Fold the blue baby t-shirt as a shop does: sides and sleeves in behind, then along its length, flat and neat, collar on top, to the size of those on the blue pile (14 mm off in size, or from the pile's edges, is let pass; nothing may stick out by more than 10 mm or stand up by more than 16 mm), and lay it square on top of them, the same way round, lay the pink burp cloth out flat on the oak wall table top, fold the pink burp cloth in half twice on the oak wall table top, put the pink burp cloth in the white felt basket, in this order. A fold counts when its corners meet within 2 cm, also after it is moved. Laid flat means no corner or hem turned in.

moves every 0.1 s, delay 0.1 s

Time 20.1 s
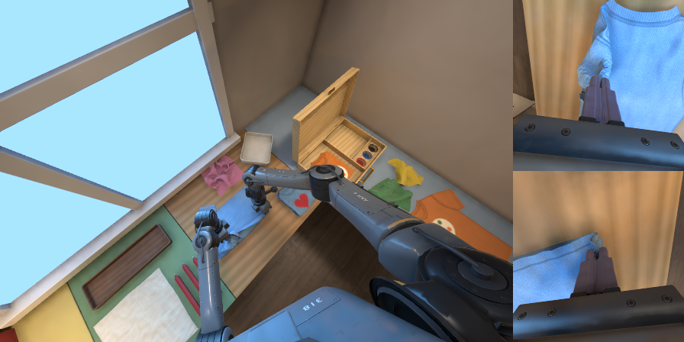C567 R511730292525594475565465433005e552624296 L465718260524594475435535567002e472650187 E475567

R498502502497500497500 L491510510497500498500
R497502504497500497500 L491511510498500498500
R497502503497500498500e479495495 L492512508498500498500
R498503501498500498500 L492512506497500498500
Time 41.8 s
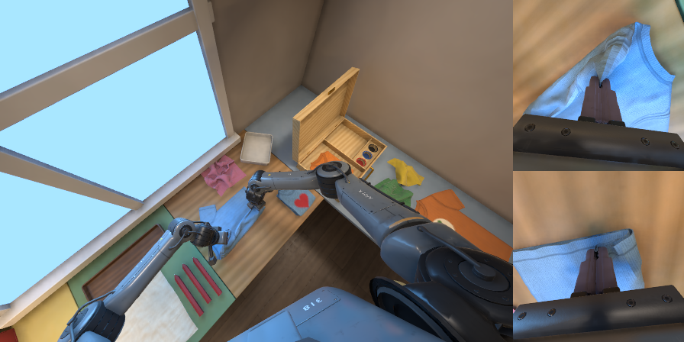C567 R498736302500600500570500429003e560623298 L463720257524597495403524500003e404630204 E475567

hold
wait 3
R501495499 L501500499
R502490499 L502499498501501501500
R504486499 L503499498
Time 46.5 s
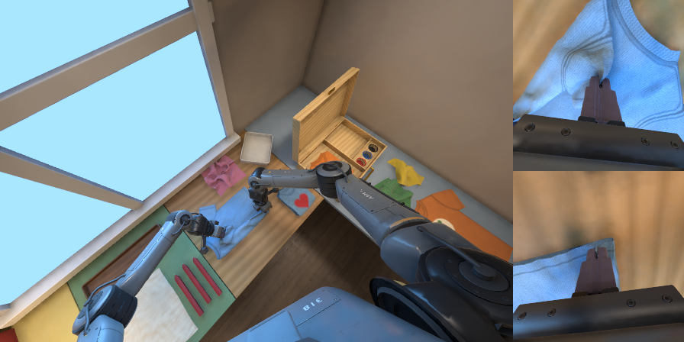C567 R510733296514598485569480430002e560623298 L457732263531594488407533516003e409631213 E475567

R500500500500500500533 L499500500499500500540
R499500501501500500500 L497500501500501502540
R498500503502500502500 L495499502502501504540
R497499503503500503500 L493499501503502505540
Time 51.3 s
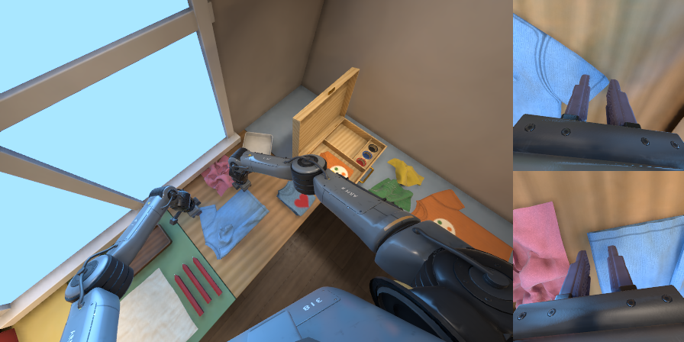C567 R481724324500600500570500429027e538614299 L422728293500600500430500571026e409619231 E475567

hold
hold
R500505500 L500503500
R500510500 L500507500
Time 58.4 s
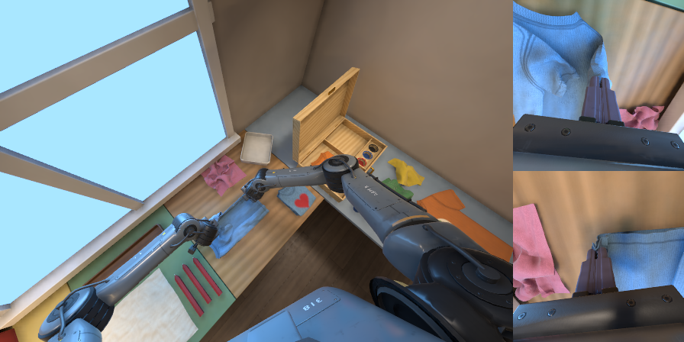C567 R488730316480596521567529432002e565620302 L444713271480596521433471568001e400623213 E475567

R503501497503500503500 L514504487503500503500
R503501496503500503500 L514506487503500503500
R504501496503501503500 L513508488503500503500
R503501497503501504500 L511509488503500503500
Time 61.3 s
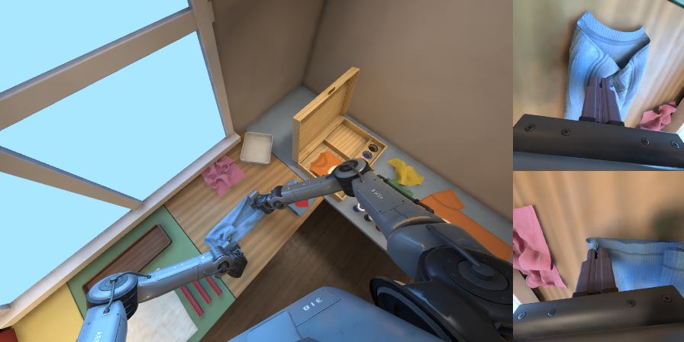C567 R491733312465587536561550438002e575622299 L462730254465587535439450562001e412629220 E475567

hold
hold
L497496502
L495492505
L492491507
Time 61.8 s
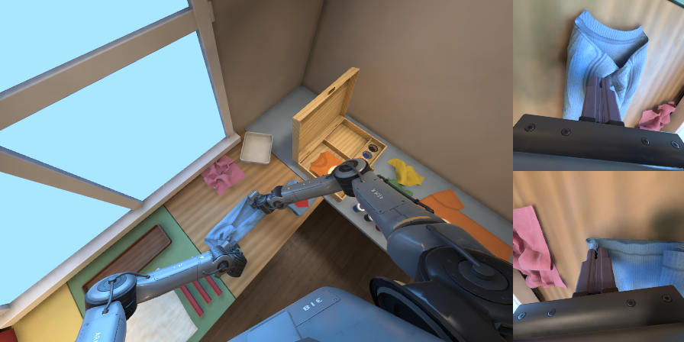C567 R491733312465587536561550438002e575622299 L461729255465587535439450562001e411629220 E475567

L493492507
L495494506
L496498505
L498502503
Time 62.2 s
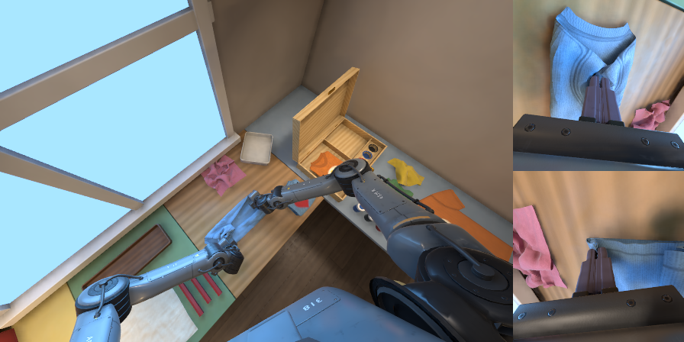C567 R491733312465587536561550438002e575622299 L458726257465587535439450562001e408627218 E475567

L499505501
L500508500e505498509
L500509499e506499509
L501505500e504500504
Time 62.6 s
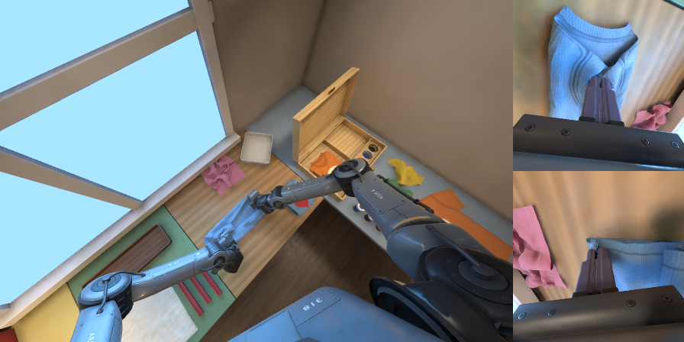C567 R491733313465587536561550438002e575622299 L458729258465587535439450562001e410627221 E475567

Le501500500
hold
hold
R501500499497500497534 L501501498498500498539
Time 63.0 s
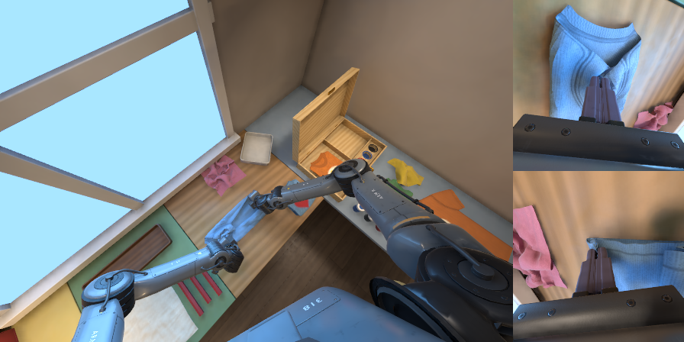C567 R491734312465587536561550438002e575622299 L458730258465587535439450562001e410627221 E475567

R502500498494500494500 L502501497495500495500
R501500498492500492500e490497504 L503500497492500492500
R502500497490500490500 L504499496491500491500
R503499497489500489500 L504499496490500491500
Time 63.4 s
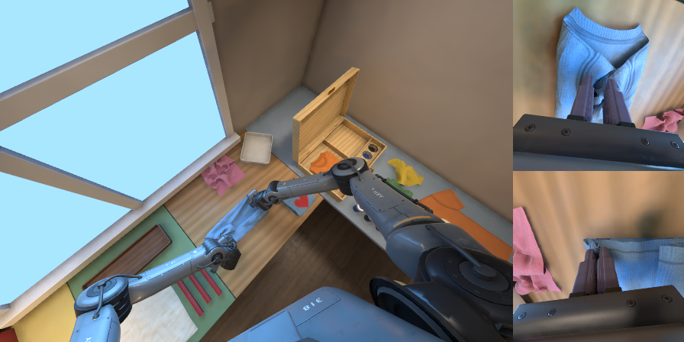C567 R492734311476594525566535433021e571621300 L459730256475593526434464566033e407628216 E475567

R504499496489500489500 L504500496490500490500
R504499497490500491500 L504500497492500492500
R503499497492500493500 L502499497494500494500
L502500498496500496500
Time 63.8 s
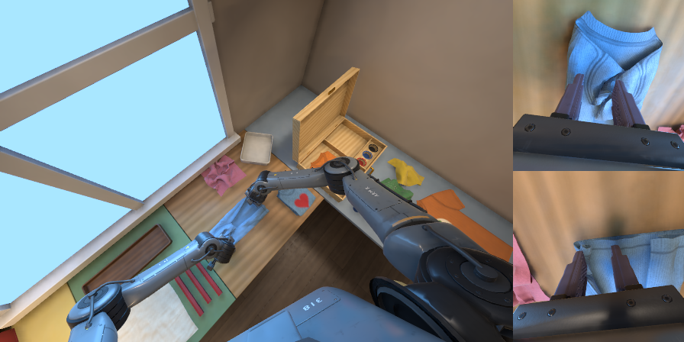C567 R494733310489599511569516430036e564621301 L461730255487598514431481570040e406628213 E475567

R500500499499500498500
hold
hold
hold
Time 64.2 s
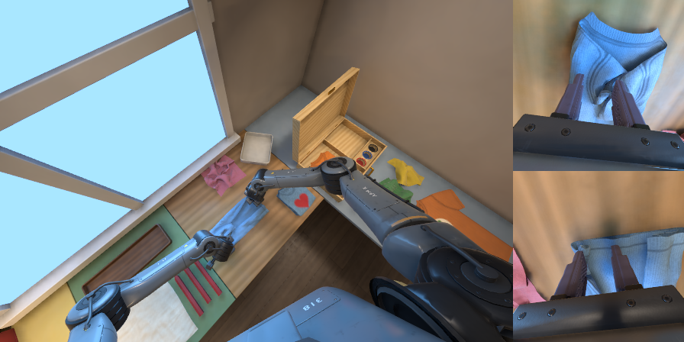C567 R494733310491599510570514430036e563621301 L461730254488598512431483570040e406628213 E475567

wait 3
R502500499 L502499498
R503500497 L504499497
R504500495 L506500496
R504500495 L506501496
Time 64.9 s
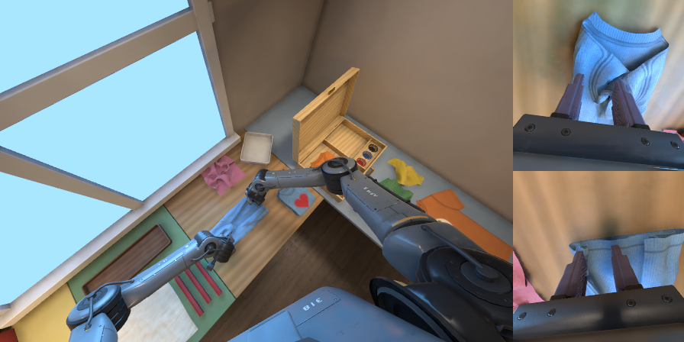C567 R495733309491599510570514430036e564621301 L462730254488598512431483570040e406629213 E475567

R504500496 L505500496
R504500496 L504500497
R504500496 L503500497
R504500496 L502500497
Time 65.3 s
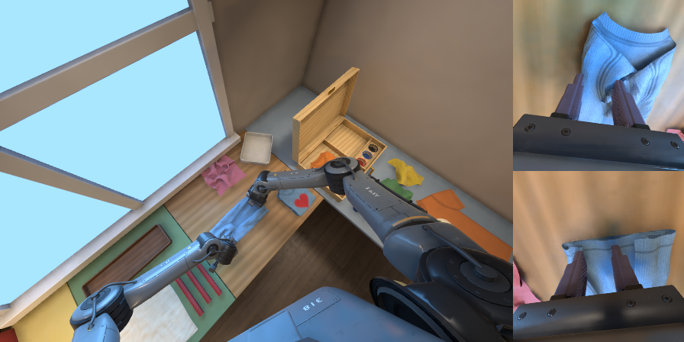C567 R497733307491599510570514430036e566621301 L465730252488598512431483570040e407630213 E475567

R504500497 L502499498
R503500497500500500505 L501499499500500500507
R503498497499500499500 L501497499498500498500
R504495497497500498511 L499494498497500497515
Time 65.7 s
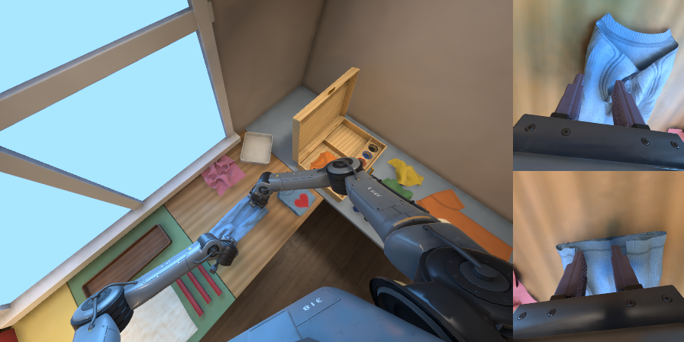C567 R499733305491599510570513429036e568621300 L465729251488599512431483570040e408630212 E475567

R504491498497500497500 L497489498497500497500
R504489499497500497520 L496486497496500497514
R503489500497500497500 L496486498496500497500
R504488501497500497514 L495486498497500497511
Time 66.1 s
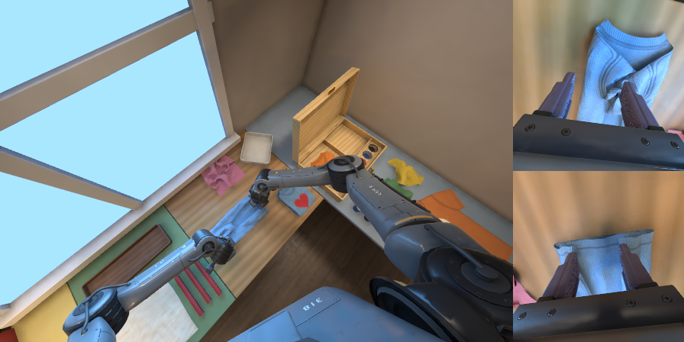C567 R500729304495600505570507429056e568620302 L464724250493600507430490571064e405629211 E475567

R504486501498500498500 L491487500497500497500
R504486503498500498513 L488488502497500497510
R504485504498500498500 L485488504498500498500
R504484504498500499511e502490507 L482488504498500499509
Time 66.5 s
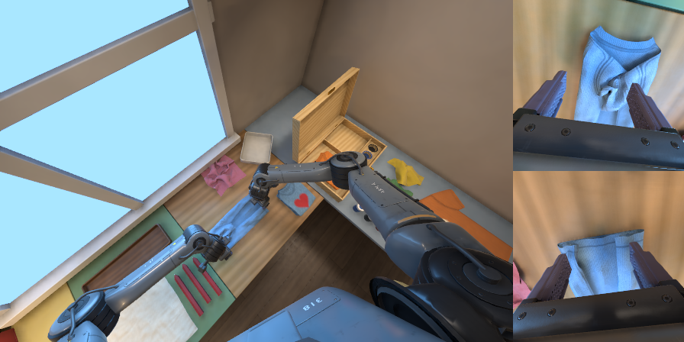C567 R502722306498600502570502429082e569617304 L459718251498600502430497571085e400625210 E475567

R505485504499500499500 L481489504498500498500
R506486505499500499500 L483490506
R503492502499500499500 L490494503499500499500
R501497501
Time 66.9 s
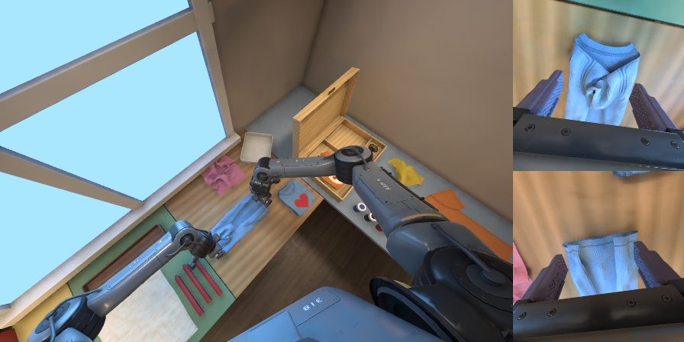C567 R504717307499600500570501429094e570614306 L452714252500600500430499571094e397622209 E475567

L500500500
hold
L500501500500500500494
L503502501500502500500
L506504503500503500484
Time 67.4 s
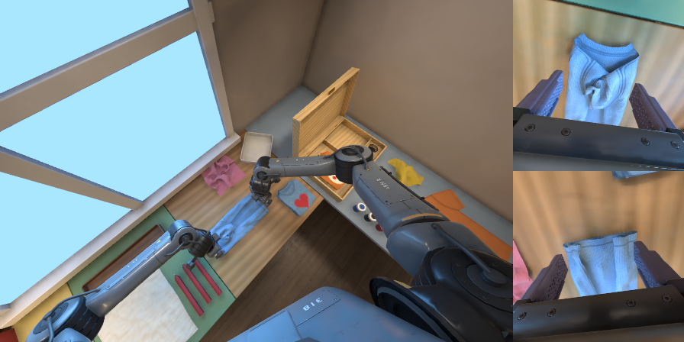C567 R504716307500600500570500429094e570613306 L452714252500600500430500572094e396621209 E475567

L509507505500504500500e506502510
L510508505500506500480
L511508506500507500500
L513510506500507500488
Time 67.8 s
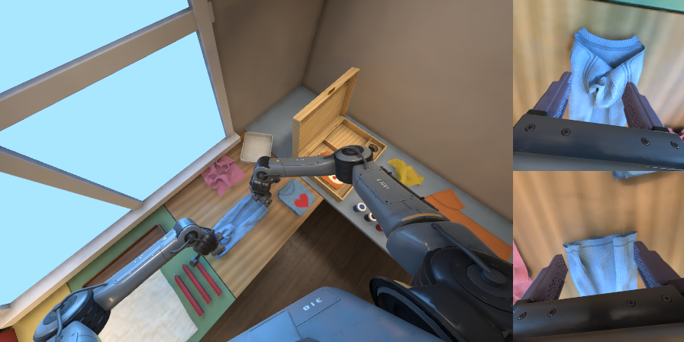C567 R504716307500600500570500429094e570613306 L455716254500600500435500576067e399622212 E475567

L514510506500507500500
L513509506500507500491
L512509506500506500500
L511508505500506500494
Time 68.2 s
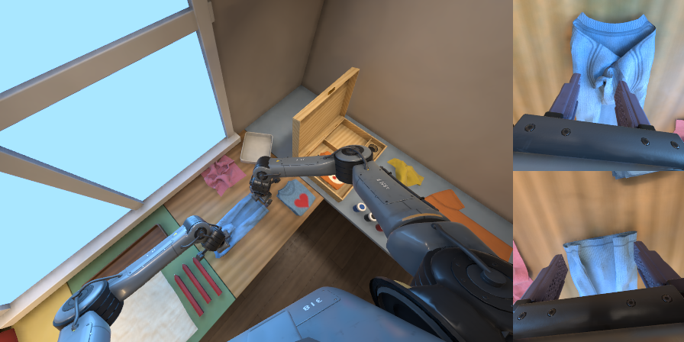C567 R504716307500600500570500429094e570613306 L462721257500600500445500583046e405625218 E475567

L509506504500505500500
L506505504500504500500
L503503502
hold
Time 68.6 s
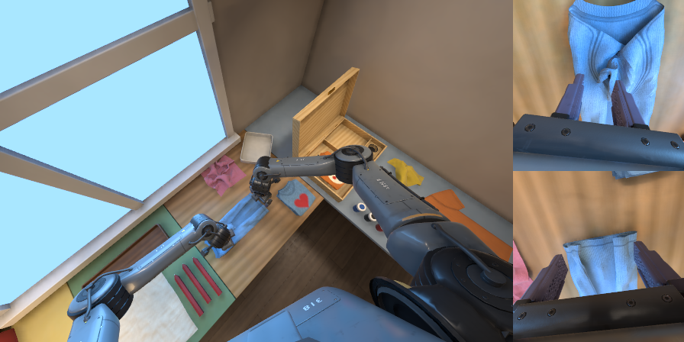C567 R504716307500600500570500429094e570613306 L465724259500600500451500587040e408626220 E475567

hold
L500500500501503500500
L499500500501505500496
L499501500500507500500
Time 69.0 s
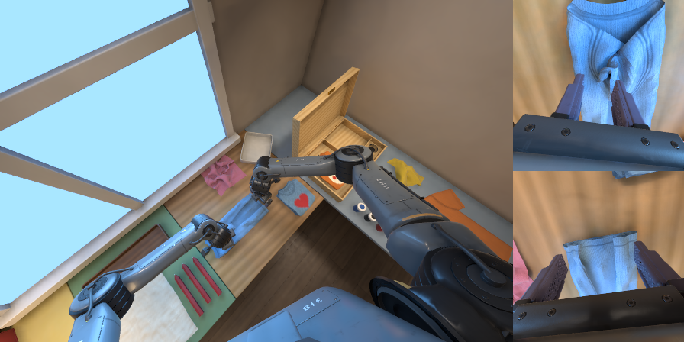C567 R504716307500600500570500429094e570613306 L465724259500600500452500588040e408626220 E475567

L499502500500509500493
R500500500 L499502501500510500500
L498503500500511500497
L499504500500512500500
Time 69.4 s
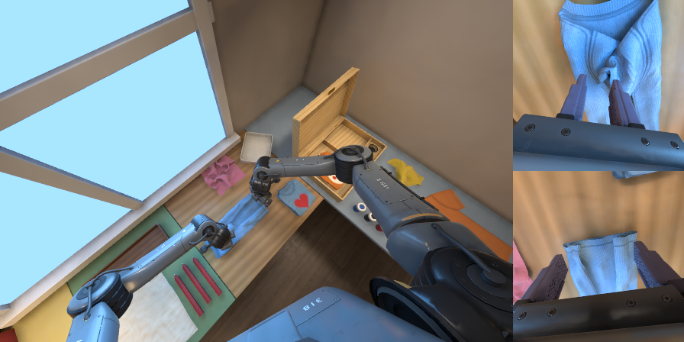C567 R504716307500600500570500429094e570613306 L465725259500600500464500593033e407625221 E475567

L500506500500511500500
L500507500500509500500
L499509499500507500500
L499513500500504500500
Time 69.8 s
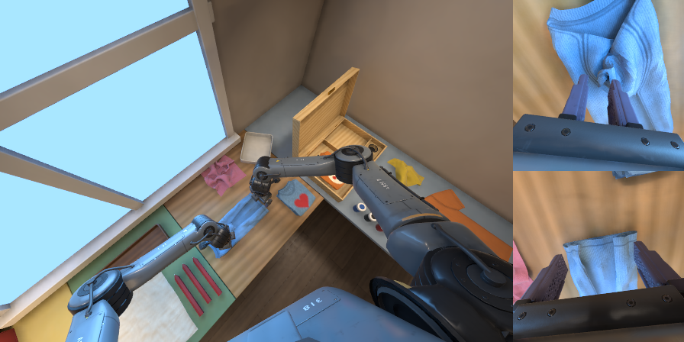C567 R504716307500600500570500429094e570613306 L465727259500600500480500598030e408625222 E475567

L500516500500502500497
L501511500500500500497
hold
L500500500
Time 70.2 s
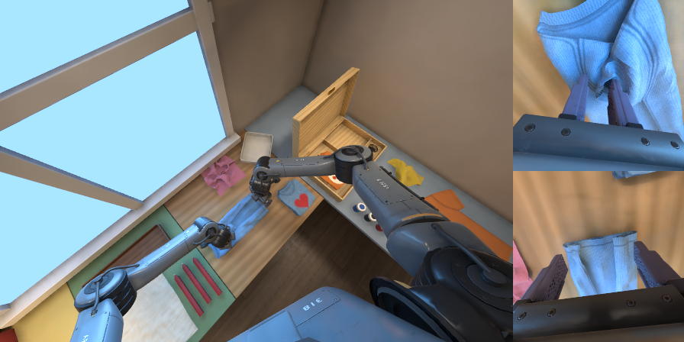C567 R504716307500600500570500429094e570613306 L465733259500600500483500599027e410626222 E475567

L500500500500500500493
L500500500
L500500500500500500494
hold
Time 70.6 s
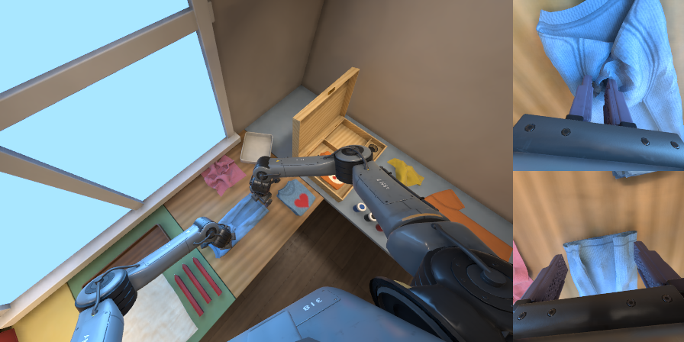C567 R504716307500600500570500429094e570613306 L465733259500600500483500599020e410626222 E475567

L500500500500500500493
L500500500500500500493
L500500500500500500495
hold
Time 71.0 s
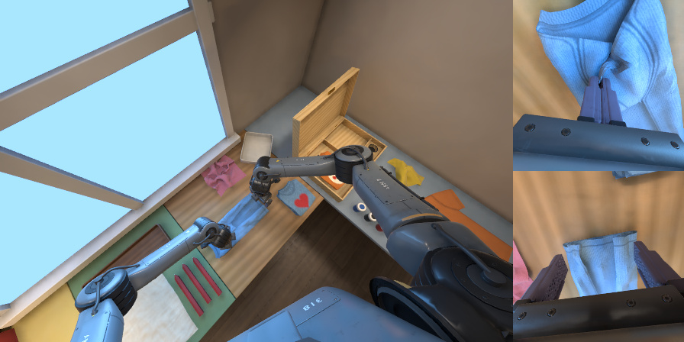C567 R504716307500600500570500429094e570613306 L464733259500600500483500599004e410626222 E475567

hold
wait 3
L503494497
L505490494
L505493494501503502500
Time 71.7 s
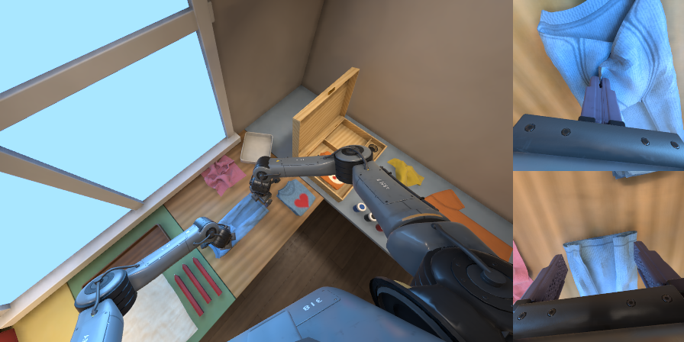C567 R504716307500600500570500429094e570613306 L465732258500600500483500599002e409626222 E475567

L504498495503506504500
L504500496504507505500e502499505
L503501495504508505500
L502501497504508505500
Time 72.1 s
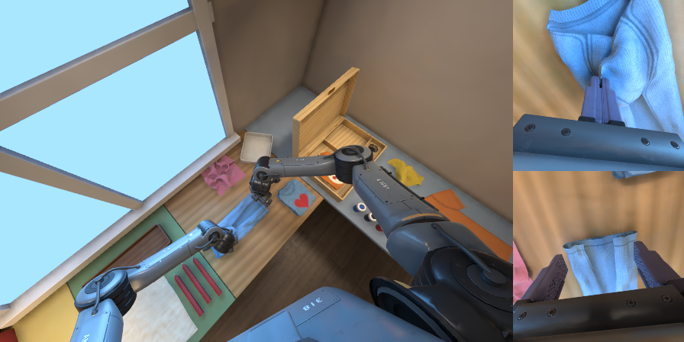C567 R504716307500600500570500429094e570614306 L467730256494600505492495600002e410626223 E475567

L502501498504508505500
L501502499503508505500
L501503499503507504500
L500503500503506503500
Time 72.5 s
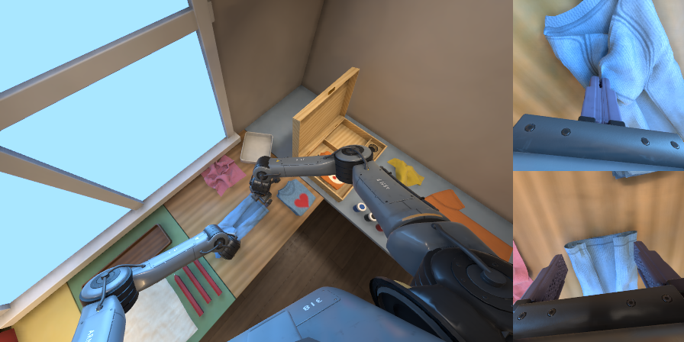C567 R504716307500600500570500429094e570613306 L468731255488599511505489599002e411626224 E475567

L500503500503504503500
L500501500502502502500
hold
L499500500
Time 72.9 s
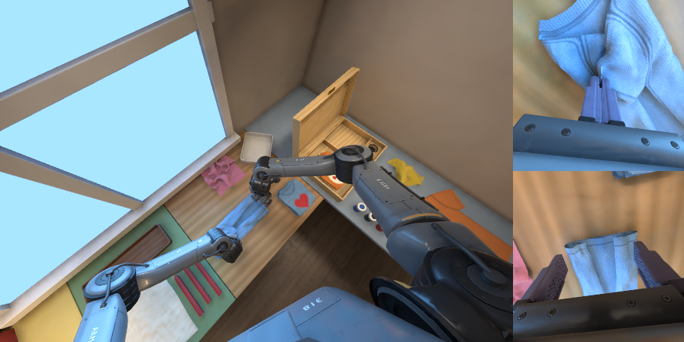C567 R504716307500600500570500429094e570613306 L468732255485598515510486599002e412626225 E475567

hold
hold
hold
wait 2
L498498502
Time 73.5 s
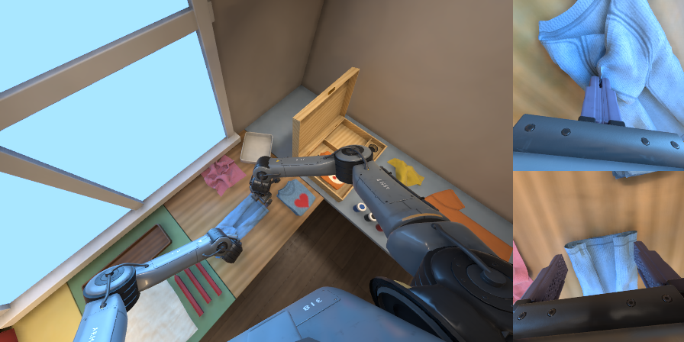C567 R504716307500600500570500429094e570613306 L468732255485598515510486599002e412626225 E475567

L496495504
L495495505
L496496504
L498499502
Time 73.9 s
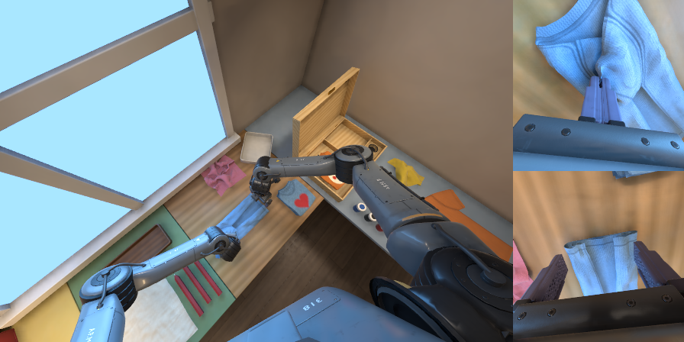C567 R504716307500600500570500429094e570613306 L466730257485598515510486599002e410625225 E475567

L499503500
L501506499
L502506499
L501504499
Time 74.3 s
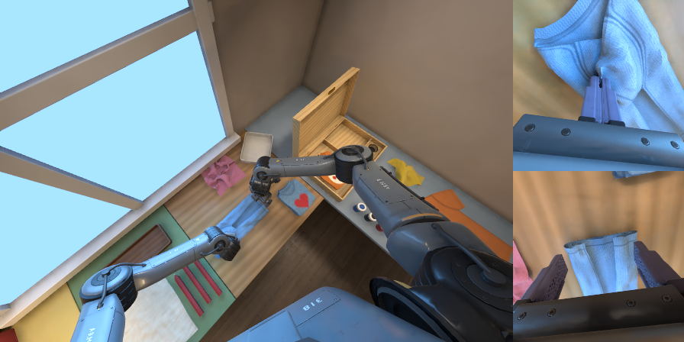C567 R504716307500600500570500429094e570613306 L466732257485598515510486599002e411626225 E475567

hold
hold
hold
L500500501500500500522
hold
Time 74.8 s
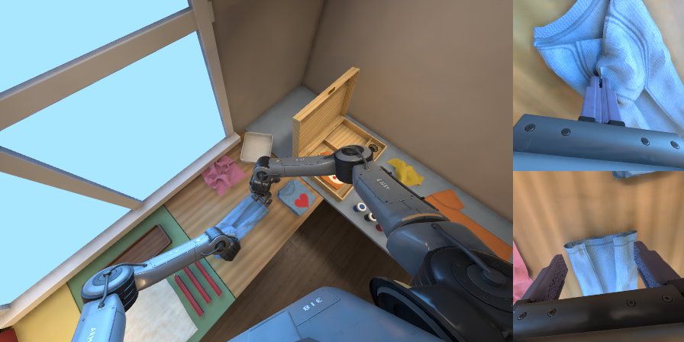C567 R504716307500600500570500429094e570613306 L466732256485598515510486599002e411626225 E475567

hold
hold
hold
hold
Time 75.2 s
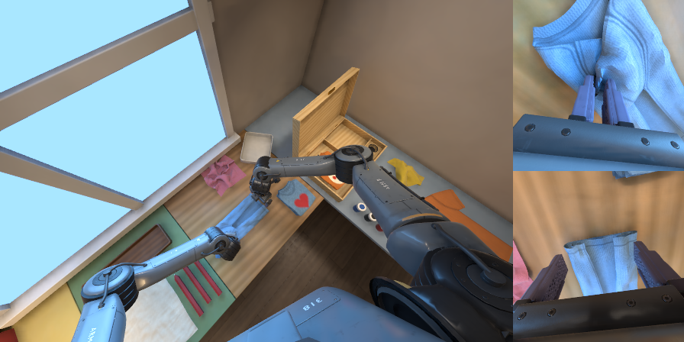C567 R504716307500600500570500429094e570613306 L466732257485598515510486599023e411626225 E475567

L500500499
L500499498
L500499496
L500499495
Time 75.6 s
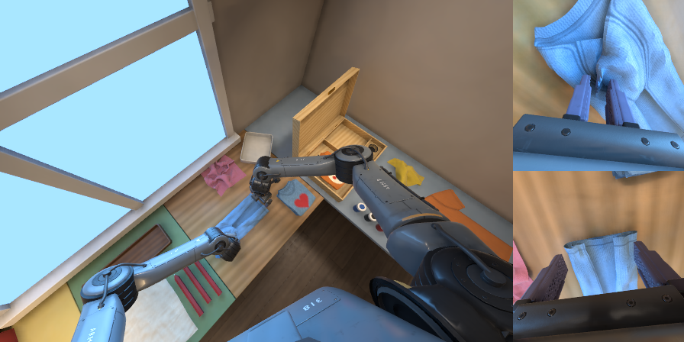C567 R504716307500600500570500429094e570613306 L466732256485598515510486599024e411626225 E475567

L500498495499500500504
L499494496499498498500
L499490498498495496511
L496486499497492496500
